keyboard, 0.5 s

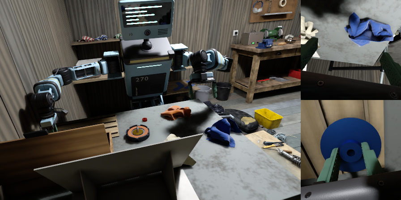R -531 522 757, 0 100 -1, 27 -1 -96, 37. L 249 385 840, 3 85 -52, 100 1 7, 110. Base. Camera 558, -3 42 91, 100 7 0

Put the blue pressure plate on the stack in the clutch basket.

R> d28 r24 w7 x37
